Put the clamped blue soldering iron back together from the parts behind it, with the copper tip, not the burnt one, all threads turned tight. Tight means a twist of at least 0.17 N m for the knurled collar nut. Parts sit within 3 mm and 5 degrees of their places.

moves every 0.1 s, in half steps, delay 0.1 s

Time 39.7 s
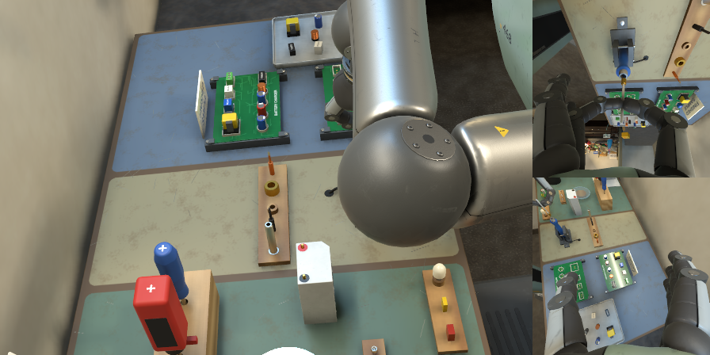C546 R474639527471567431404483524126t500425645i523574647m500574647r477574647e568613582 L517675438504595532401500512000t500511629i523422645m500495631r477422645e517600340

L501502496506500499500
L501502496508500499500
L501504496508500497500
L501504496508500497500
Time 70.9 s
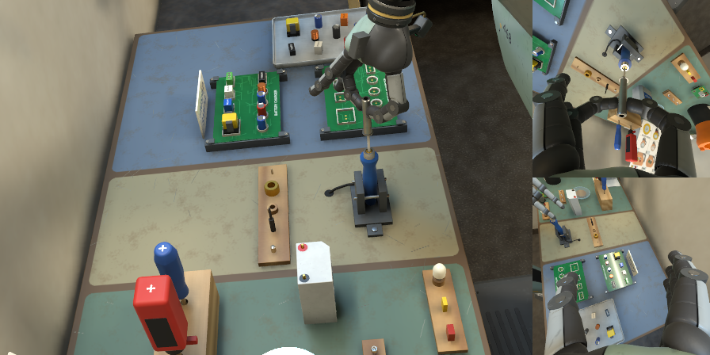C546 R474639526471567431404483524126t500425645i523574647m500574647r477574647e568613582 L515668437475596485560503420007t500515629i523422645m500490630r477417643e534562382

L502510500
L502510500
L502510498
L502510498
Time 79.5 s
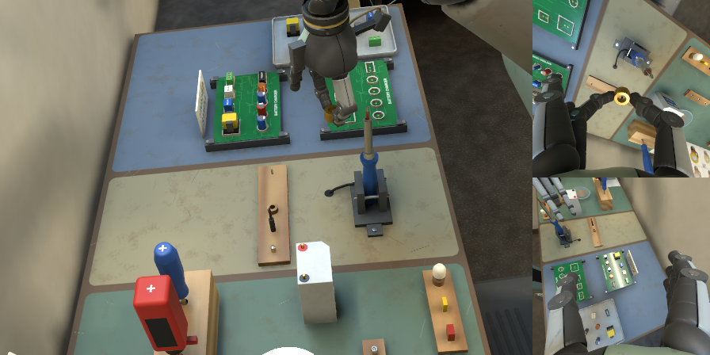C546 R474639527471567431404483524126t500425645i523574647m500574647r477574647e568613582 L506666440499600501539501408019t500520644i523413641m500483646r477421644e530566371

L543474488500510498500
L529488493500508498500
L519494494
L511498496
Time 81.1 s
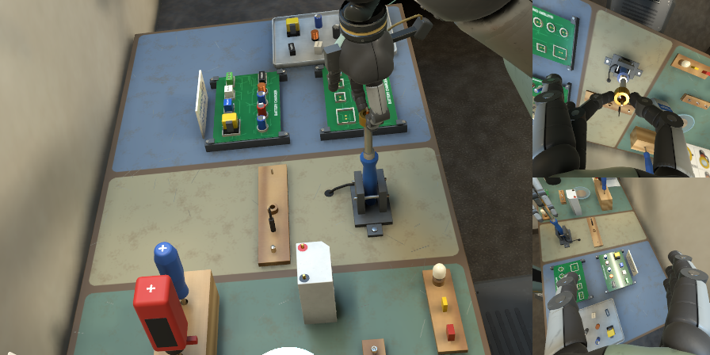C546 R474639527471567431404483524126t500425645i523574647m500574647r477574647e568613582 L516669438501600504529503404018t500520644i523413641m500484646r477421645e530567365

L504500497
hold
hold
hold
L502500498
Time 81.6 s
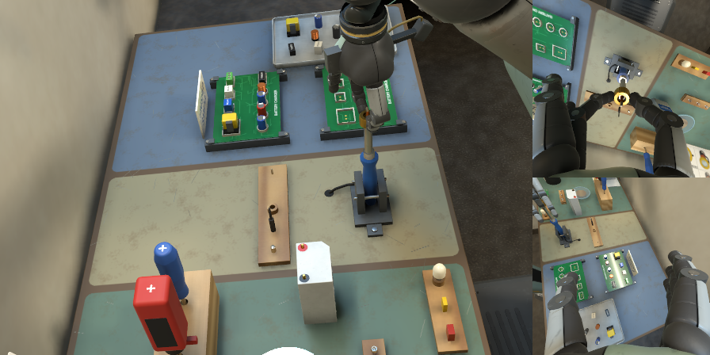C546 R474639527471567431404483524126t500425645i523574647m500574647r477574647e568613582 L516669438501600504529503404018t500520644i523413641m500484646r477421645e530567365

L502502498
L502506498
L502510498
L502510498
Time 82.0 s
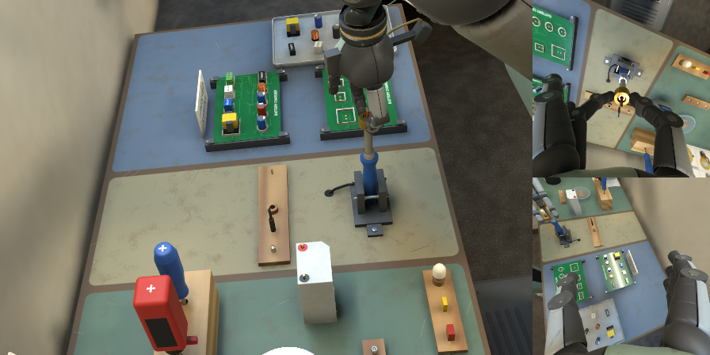C546 R474639527471567431404483524126t500425645i523574647m500574647r477574647e568613582 L516670437501600504529503404018t500520644i523413641m500484646r477421645e530568365

L502510500
L502510500
L504510497
L504510497
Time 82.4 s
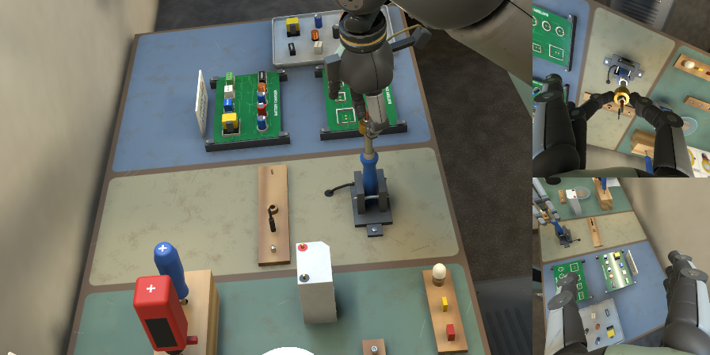C546 R474639527471567431404483524126t500425645i523574647m500574647r477574647e568613582 L516673438501600504529503404018t500520644i523413641m500484646r477421645e528569365

L502510498
L502510498
L502510498
L502510498
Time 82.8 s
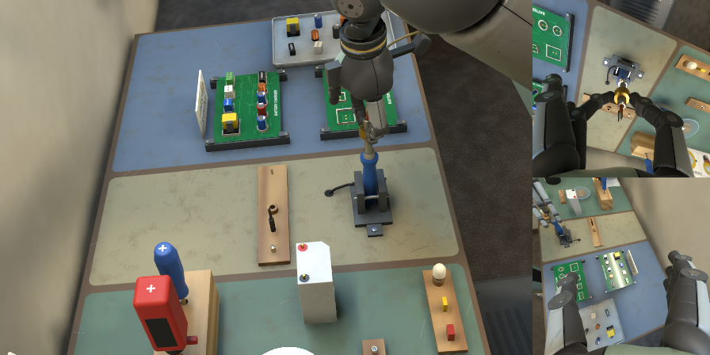C546 R474639527471567431404483524126t500425645i523574647m500574647r477574647e568613582 L516675438501600504529503404018t500520644i523413641m500484646r477421645e527570366

L502510498500500502500
L504510499
L504510499
L502510498
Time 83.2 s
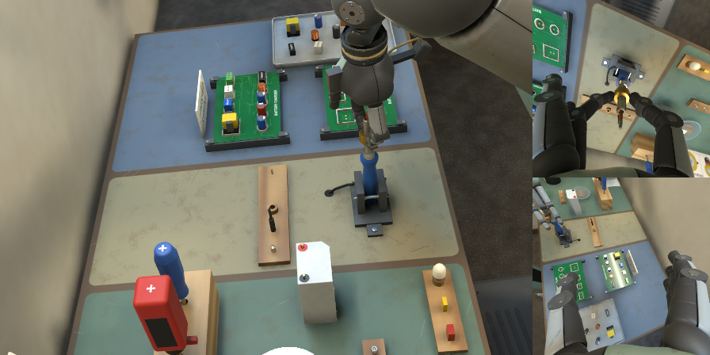C546 R474639527471567431404483524126t500425645i523574647m500574647r477574647e568613582 L516678438500600504529503404018t500520644i523413641m500484646r477421645e526571367

L502510498
L502510498
L502510498
L502510498
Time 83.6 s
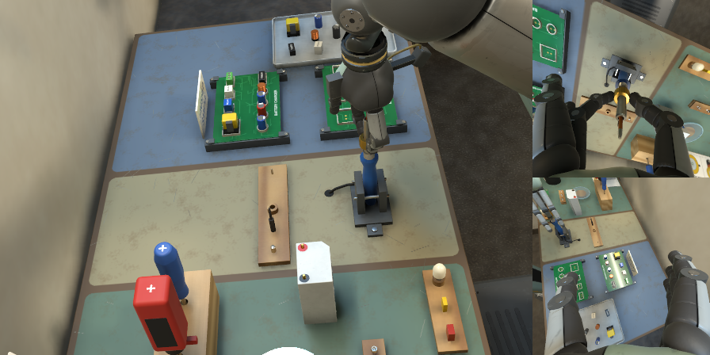C546 R474639527471567431404483524126t500425645i523574647m500574647r477574647e568613582 L516680438500600504529503404018t500520644i523413641m500484646r477421645e524572367

L504510497
L504510499
L502510500e498502509
L502510498
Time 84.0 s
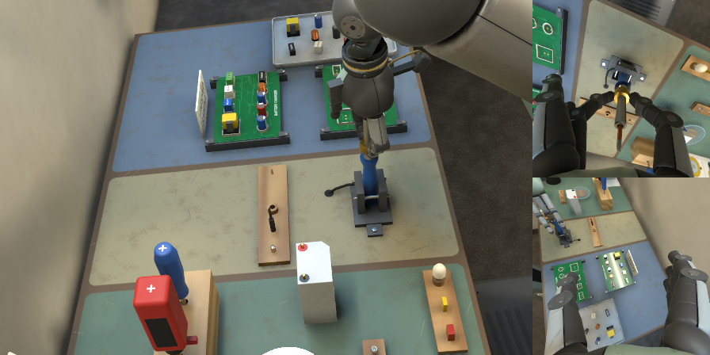C546 R474639527471567431404483524126t500425645i523574647m500574647r477574647e568613582 L516683438500600504529503404018t500520644i523413641m500484646r477421645e523574368

L502508498
hold
hold
L500500498
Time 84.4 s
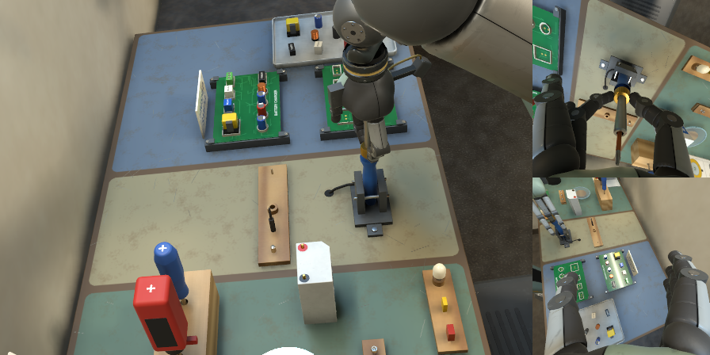C546 R474639527471567431404483524126t500425645i523574647m500574647r477574647e568613582 L516684438501600504529503404018t500520644i523413641m500484646r477421645e523574369

hold
L500500498500506500500t500484494m500525489r500501501
L500500498500544502500t500486495m500522491
L502500498501586504500t500487495m500520492e510488508
L502500498501604506500t500488496m500518493r500501500
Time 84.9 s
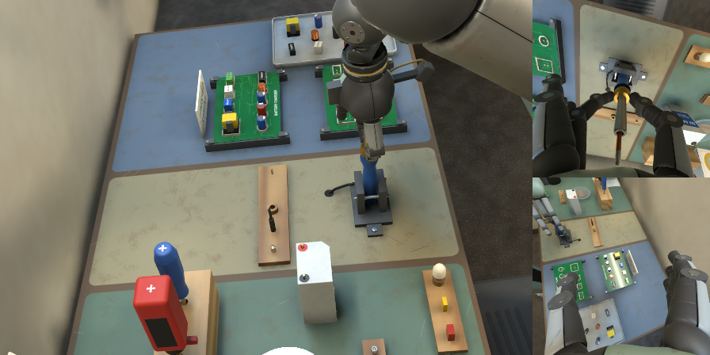C546 R474639527471567431404483524126t500425645i523574647m500574647r477574647e568613582 L516685438501600504507504400018t500520644i523413641m500484646r477422645e523574369

L502500498501606506500t500489496m500518493e512484512
L500500498501608506500t500490496m500517493
L500500498501610506500t500490497m500517494e513484514
L502500498499610506500t500491497m500516494
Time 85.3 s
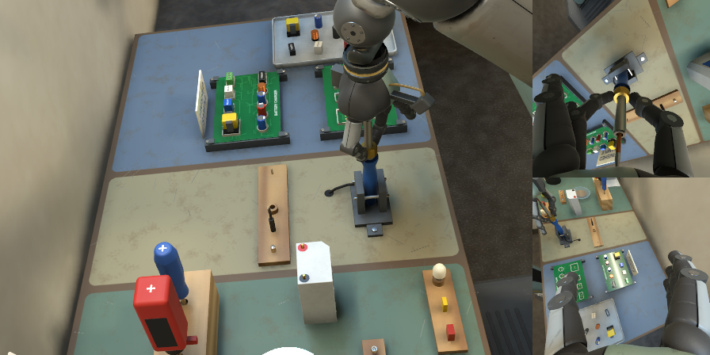C546 R474639527471567431404483524126t500425645i523574647m500574647r477574647e568613582 L517685438501600504434503425019t500519644i523413641m500483646r477423645e526570370

L502500498499608506500e513484516
L500500498501608504500
L500500498501610504500e515486516
L500500498501608506500
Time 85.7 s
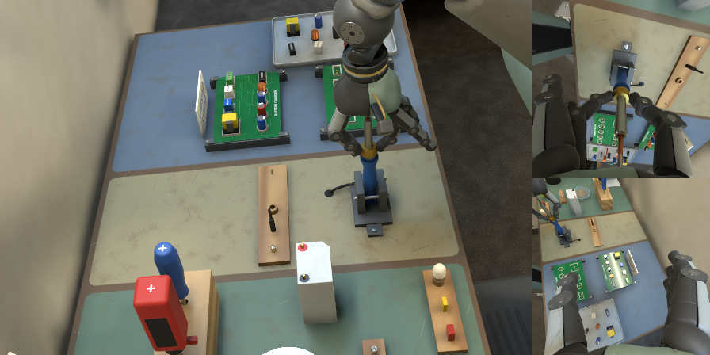C546 R474639527471567431404483524126t500425645i523574647m500574647r477574647e568613582 L517685437501600504400501497019t500519644i523413641m500483646r477423645e529567373

L502500500501608506500
L502500500501608506500e516484519
L500500500501608506500
L502498500501608506500
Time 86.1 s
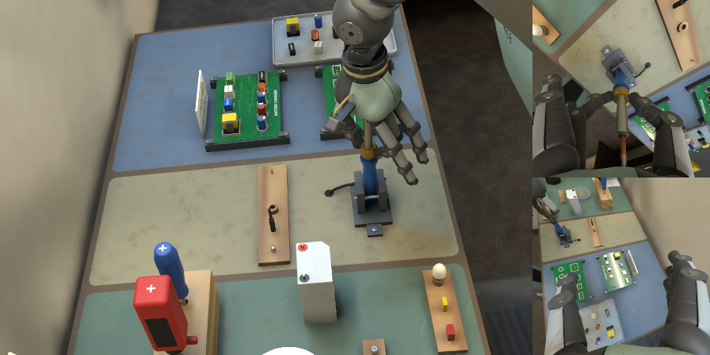C546 R474639526471567431404483524126t500425645i523574647m500574647r477574647e568613582 L517685437501600504429498570019t500519644i523413641m500483646r477423645e532564376

L502500500501608506500e517486517
L502500500501608506500
L502498500501608506500
L502500500501606506500e515488517
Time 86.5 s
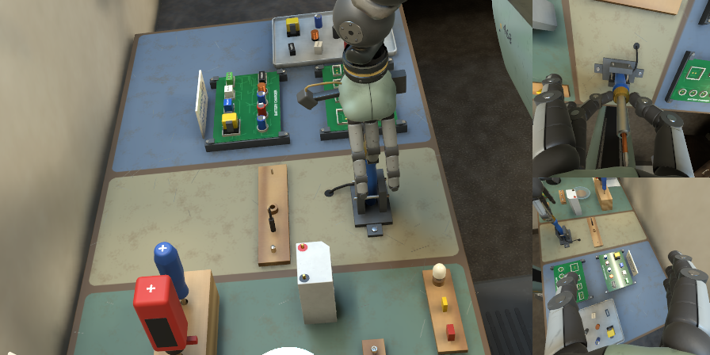C546 R474639526471567431404483524126t500425645i523574647m500574647r477574647e568613582 L517685437501600503502497600019t500520644i523413641m500483646r477423645e536561379

L502500500501610506500
L502498500501608506500e500500502
L504500499501608504500
L504500499503606504500
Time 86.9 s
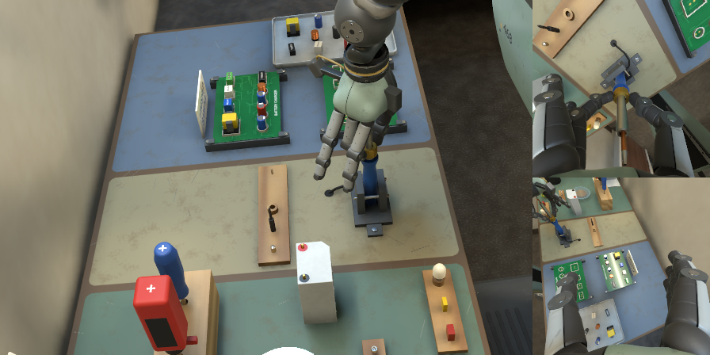C546 R474639527471567431404483524126t500425645i523574647m500574647r477574647e568613582 L517685437500600503574498567019t500520644i523413641m500483646r477423645e538559381

L504500499501606504500t500493498m500512496
L504500499501608504500t500498499m500504499e514490520
L504498499501602504500t500501500m500499500
L504500499501562504500
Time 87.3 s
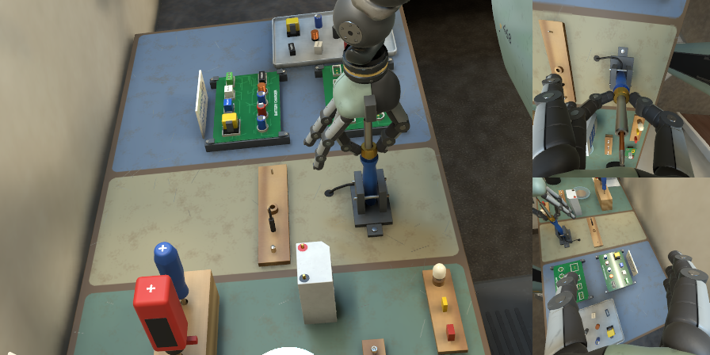C546 R474639527471567431404483524126t500425645i523574647m500574647r477574647e568613582 L516685437501600504600500494020t500520644i523413641m500482646r477423645e541557384

L504500497500522502500t500501500
Lt500501500m500500499
L502498498t500504500m500498500
Lm500498500
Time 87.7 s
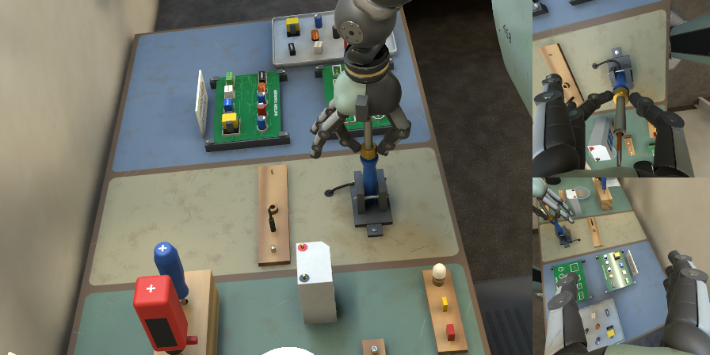C546 R474639527471567431404483524126t500425645i523574647m500574647r477574647e568613582 L517685437500600504597501475024t500521644i523413641m500480646r477423645e542556385

L502498500500492500500t500502500m500498500
L502500498500454498500i500494496m500498500r500490495
L502500498499414496500t500501500i500492494r500486492e486510488
L502498498501394496500i500489492r500486492
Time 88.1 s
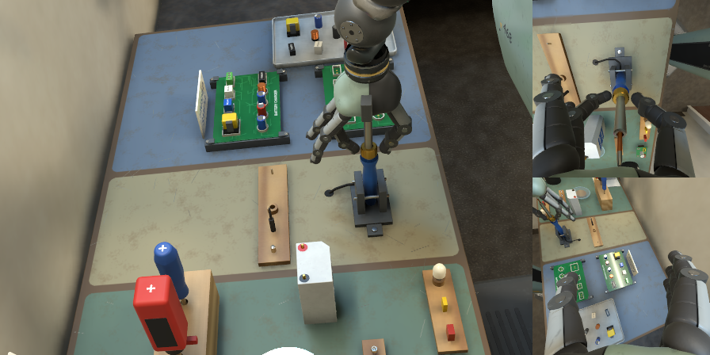C546 R474639527471567431404483524126t500425645i523574647m500574647r477574647e568613582 L517685437501600504600500499029t500524644i523410639m500478646r477418643e541557384

L502498498501390496500m500499500r500487491e481512485
L502498498499390494500r500490493
L504500499499390494500r500492494
L502500500499392496500i500496497r500495496e484514489
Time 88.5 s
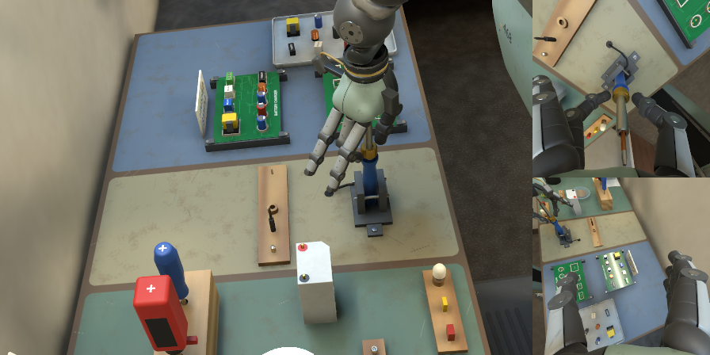C546 R474639526471567431404483524126t500425645i523574647m500574647r477574647e568613582 L517685437501600504569497572030t500525644i523402634m500477646r477403633e537559380

L502498498499390496500i500496496r500496497
L502498498499390496500i500496496e484512489
L504498499501390496500
L502500498501392496500r500499499e484514489
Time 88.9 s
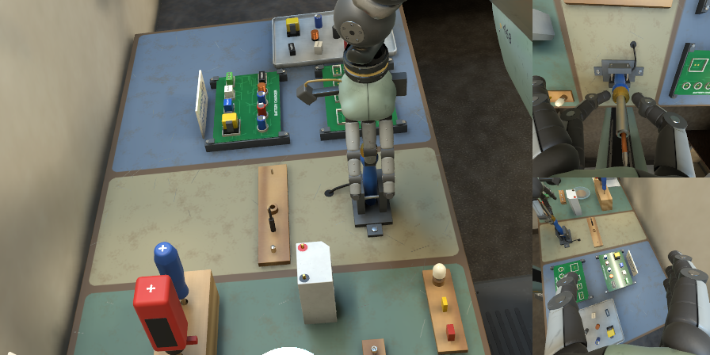C546 R474639527471567431404483524126t500425645i523574647m500574647r477574647e568613582 L517685438501600504494496600030t500525644i523399630m500477646r477398630e534562377

L502500498501390494500
L502498498499390494500
L502498500499390494500e484516493
L502500500499390496500
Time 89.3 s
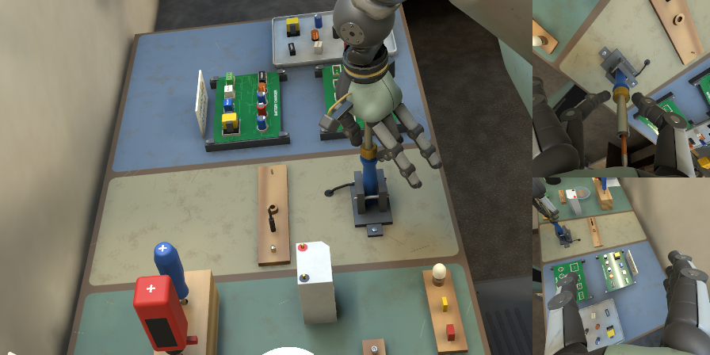C546 R474639527471567431404483524126t500425645i523574647m500574647r477574647e568613582 L517685437501600504423498563030t500525644i523397629m500477646r477397629e530566374

L504500497499388496500e484514493
L504498497499390496500
L502498498499392494500e486516492
L502500500501390494500
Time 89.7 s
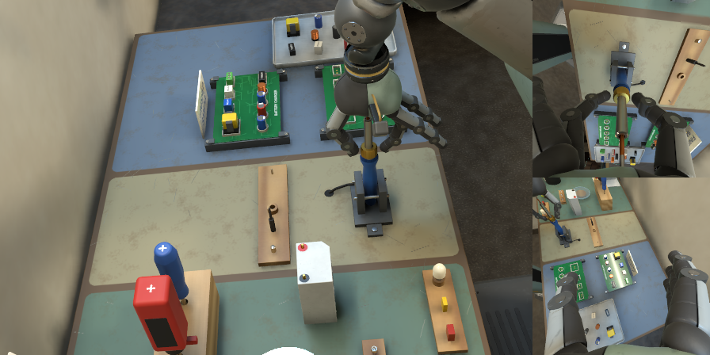C546 R474639527471567431404483524126t500425645i523574647m500574647r477574647e568613582 L517685437501600504401501486030t500525644i523397629m500477646r477397629e527569372

L502498498501390496500e486516492
L502498498499390496500
L502498498499390496500
L502500500499392494500e487518494
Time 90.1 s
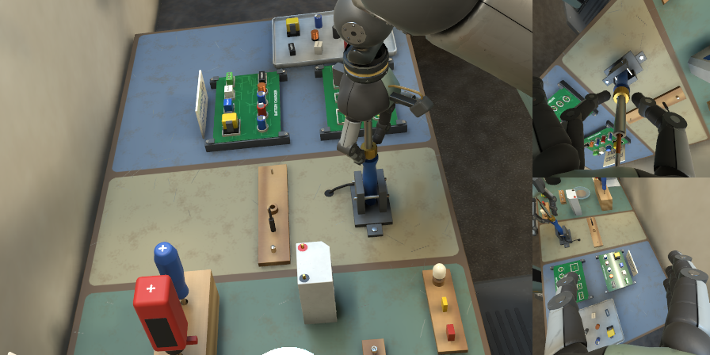C546 R474639527471567431404483524126t500425645i523574647m500574647r477574647e568613582 L517685437501600504444503417031t500525644i523397629m500477646r477397629e524572369

L502500498501392494500
L502498498501392496500e489516494
L504498497499392496500t500499500m500501500
L504500499499390494500t500496500m500505500e487516498
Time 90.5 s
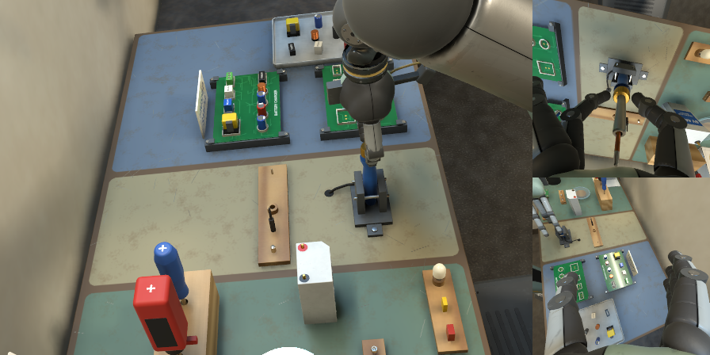C546 R474639526471567431404483524126t500425645i523574647m500574647r477574647e568613582 L516685437501600504522504403030t500525644i523397629m500477646r477397629e521576367

L502500500499398496500
L502498498500436498500m500505500
L504498497500478500500t500496500m500505500
Lt500499500m500505500
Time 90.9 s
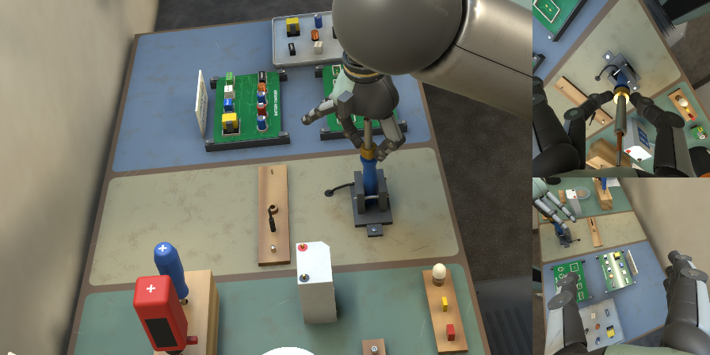C546 R474639527471567431404483524126t500425645i523574647m500574647r477574647e568613582 L517685437501600504573502432023t500522644i523397629m500481647r477397629e519579367

Lt500499500i500501501m500504499r500501501
Lt500495498i500504503m500510496r500504504
Lt500491497i500506505m500516493r500506505
Li500506505m500516493r500506505
Lt500490497i500506505m500516494r500506505
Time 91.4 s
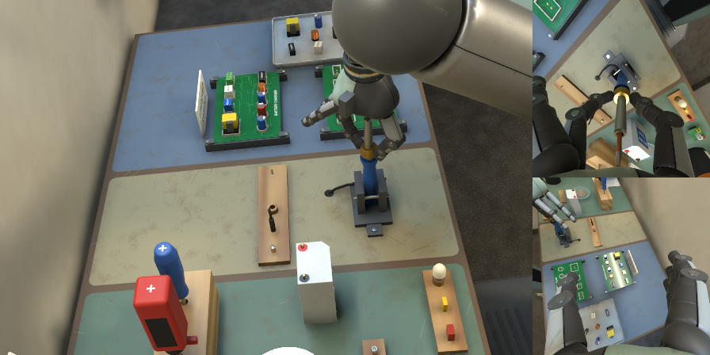C546 R474639527471567431404483524126t500425645i523574647m500574647r477574647e568613582 L517685438500600504573502432020t500520644i523401631m500483646r477400632e519579367

Li500506505r500506505
Li500507505r500507505
Li500507504r500506504
Li500507504
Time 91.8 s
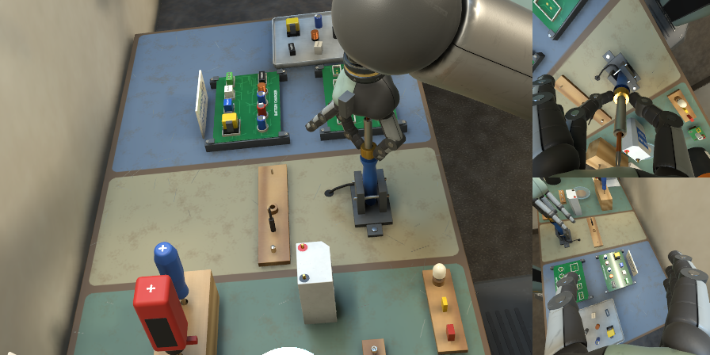C546 R474639527471567431404483524126t500425645i523574647m500574647r477574647e568613582 L517685438500600504573502432019t500520644i523408637m500483646r477407637e519579367

L504500499500526500500i500507504r500505503
L504500499500570502500i500507504r500505503e507488507
L504498497501598504500i500507504r500505503
L504498497501606506500i500506503
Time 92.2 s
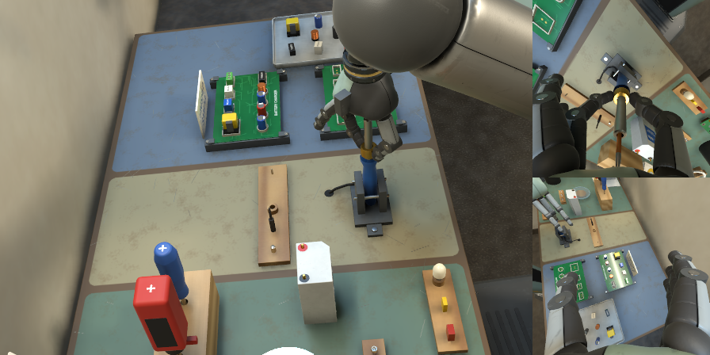C546 R474639526471567431404483524126t500425645i523574647m500574647r477574647e568613582 L517685438501600504555503416019t500520644i523416642m500483646r477413641e520578367

L504500499501612506500e512482510
L502500500501610506500
L502498500501608504500
L502498500501610504500e512484512
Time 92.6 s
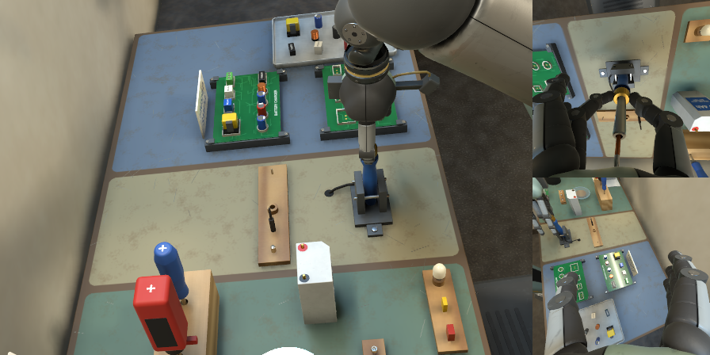C546 R474639526471567431404483524126t500425645i523574647m500574647r477574647e568613582 L517685438500600504477504403019t500520644i523421645m500483646r477416643e522575369

L502500498501610506500
L504498499501610506500
L502500500501610506500e513484514
L502500500501608506500
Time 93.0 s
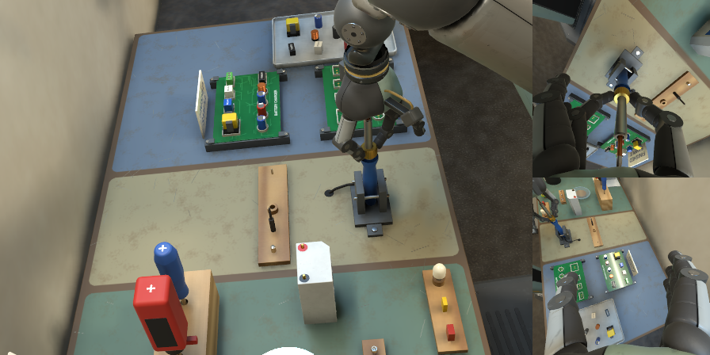C546 R474639527471567431404483524126t500425645i523574647m500574647r477574647e568613582 L517685437501600504413503452019t500520645i523422645m500483646r477416643e525571370

L502498500499610506500
L502498500501608506500e515484514
L502500500501610506500
L502500500501610506500
